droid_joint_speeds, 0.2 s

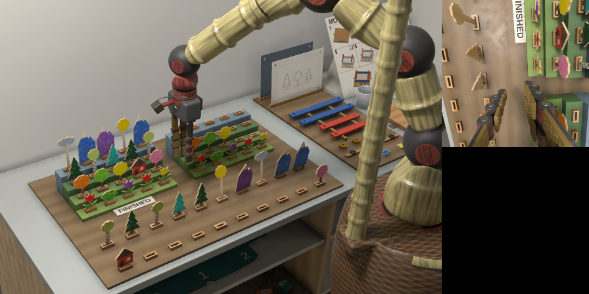R joints -50 25 26 82 0 47 123, 435 484 151, 0 -1 -100, 95 30 0, 29. Torso joints 257. Base. Camera -1031 849 1155, 80 -26 -55, -28 -96 4

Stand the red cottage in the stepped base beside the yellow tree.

[-0.37, 0.05, 0.00, -0.04, 0.00, 0.00, 0.37, 0.78, 0.000, 0.000, 0.000, 0.00]
